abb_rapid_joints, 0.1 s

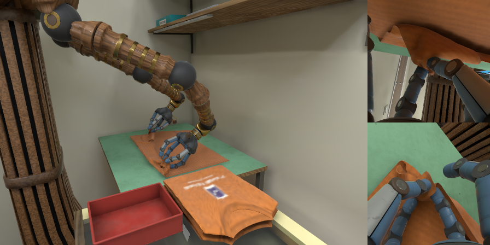R joints 29 68 -125 66 119 -95 -57, 459 -203 882, -85 0 -53, -1 100 3, 2, tips 0 -8 178, 45 0 179, 0 14 180, -45 0 179. L joints -35 64 109 66 -101 -101 110, 532 253 901, -73 1 -68, 56 -55 -61, 0, tips 0 8 181, 124 0 174, 1 -11 183, -115 0 177. Torso joints 521. Base. Camera 88 -1196 1377, 41 87 -28, 90 -43 -3
T_ROB_R: MoveAbsJ [28.7,67.8,-125.3,65.6,119.5,-95.0,-57.4], vmax, fine, tool0;
T_ROB_R: g_MoveTo 2.4;
T_ROB_R: Set_thumb [0.0,-8.1,177.8];
T_ROB_R: Set_index [44.8,0.0,179.0];
T_ROB_R: Set_middle [0.0,14.0,179.5];
T_ROB_R: Set_ring [-44.9,0.0,178.7];
T_ROB_L: MoveAbsJ [-34.7,64.5,109.3,66.2,-101.3,-100.6,110.2], vmax, fine, tool0;
T_ROB_L: g_MoveTo 0.0;
T_ROB_L: Set_thumb [0.0,8.1,181.0];
T_ROB_L: Set_index [123.7,0.0,174.4];
T_ROB_L: Set_middle [1.5,-11.5,182.7];
T_ROB_L: Set_ring [-115.1,0.0,177.2];
Set_torso [521.0];
Set_base [0.0,0.0,0.0];

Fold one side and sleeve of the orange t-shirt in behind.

T_ROB_R: g_MoveTo 0.0;
T_ROB_R: Set_thumb [0.0,-2.7,174.2];
T_ROB_R: Set_index [45.3,0.0,178.7];
T_ROB_R: Set_middle [0.3,5.8,175.1];
T_ROB_R: Set_ring [-45.1,0.0,178.7];
T_ROB_L: MoveAbsJ [-33.1,63.6,108.6,62.7,-100.9,-101.2,117.8], vmax, fine, tool0;
T_ROB_L: g_MoveTo 0.6;
T_ROB_L: Set_thumb [0.0,-12.2,168.8];
T_ROB_L: Set_index [128.9,0.0,170.4];
T_ROB_L: Set_middle [-0.1,19.5,163.1];
T_ROB_L: Set_ring [-114.9,0.0,177.3];
Set_base [0.1,0.2,0.0];
